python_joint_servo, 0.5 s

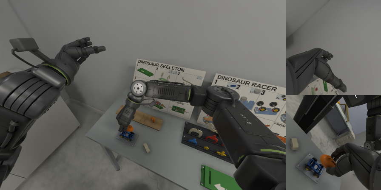R joints 77 28 -85 96 113 -71 -87, 426 11 115, 14 19 -97, -81 58 0, 23, tips 12 19 105, 19 55 105, 5 56 105, -8 36 47, -18 35 43. L joints 57 35 -34 139 17 -74 141, 493 63 468, 52 -85 11, -85 -52 2, 81, tips 13 10 103, 18 -89 104, 3 -89 105, -11 -90 102, -24 -88 86. Torso joints 701. Base. Camera 136 -15 577, 72 -14 -68, -18 -98 0
right.servo_j([1.343, 0.487, -1.492, 1.676, 1.976, -1.233, -1.527])
right.gripper.move(0.023)
right.move_thumb(0.012, 0.019, 0.105)
right.move_index(0.019, 0.055, 0.105)
right.move_middle(0.005, 0.056, 0.105)
right.move_ring(-0.008, 0.036, 0.047)
right.move_little(-0.018, 0.035, 0.043)
left.servo_j([0.996, 0.612, -0.593, 2.431, 0.296, -1.293, 2.467])
left.gripper.move(0.081)
left.move_thumb(0.013, 0.010, 0.103)
left.move_index(0.018, -0.089, 0.104)
left.move_middle(0.003, -0.089, 0.105)
left.move_ring(-0.011, -0.090, 0.102)
left.move_little(-0.024, -0.088, 0.086)
torso.move(0.701)
base.move(0.000, 0.000, 0.000)

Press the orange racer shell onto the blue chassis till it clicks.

right.servo_j([1.306, 0.473, -1.513, 1.668, 1.933, -1.194, -1.532])
right.gripper.move(0.008)
right.move_thumb(0.014, 0.038, 0.100)
right.move_index(0.018, 0.044, 0.102)
right.move_middle(0.004, 0.048, 0.102)
